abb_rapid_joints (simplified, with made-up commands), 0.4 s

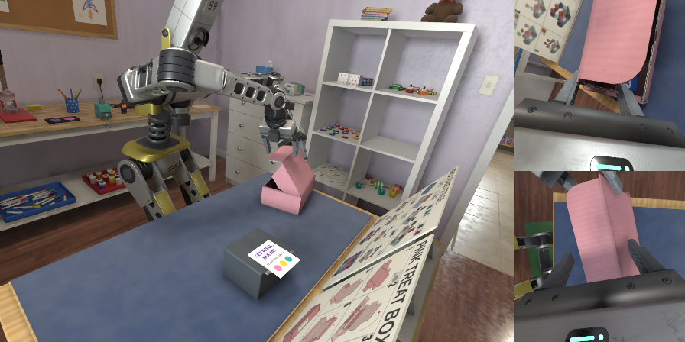R joints 110 27 -113 95 -66 50 -31, 484 -12 182, 13 43 -89, 99 -2 14, 90. L joints 96 50 -115 111 -128 24 -15, 518 100 123, 55 -54 -64, -76 -1 -65, 57. Torso joints 341. Base. Camera 737 -869 494, -33 85 -41, 91 41 11
T_ROB_R: MoveAbsJ [110.2,27.0,-112.5,95.0,-66.4,49.8,-31.2], v10, fine, tool0;
T_ROB_R: g_MoveTo 89.8;
T_ROB_L: MoveAbsJ [96.2,49.8,-115.3,111.1,-127.6,23.8,-15.1], v10, fine, tool0;
T_ROB_L: g_MoveTo 56.7;
Set_torso [341.2];
Set_base [0.0,0.0,0.0];

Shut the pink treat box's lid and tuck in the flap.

T_ROB_R: MoveAbsJ [107.6,23.4,-108.3,84.1,-57.6,59.9,-38.0], v150, fine, tool0;
T_ROB_R: g_MoveTo 86.8;
T_ROB_L: MoveAbsJ [96.0,49.8,-115.2,111.0,-127.9,24.0,-15.0], v10, fine, tool0;
T_ROB_L: g_MoveTo 52.8;
